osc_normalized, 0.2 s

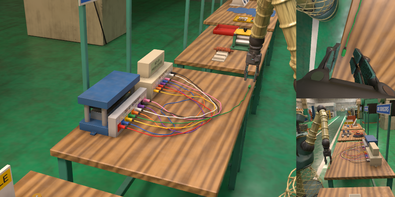R 124 -625 927, 2 0 -100, 75 -67 1, 40. Base. Camera 1402 1054 1715, -32 -85 -42, -94 35 2

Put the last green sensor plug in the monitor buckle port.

[-0.015, -0.007, -0.002, 0.003, 0.004, -0.007, 0.29, 0.000, 0.000, 0.000]
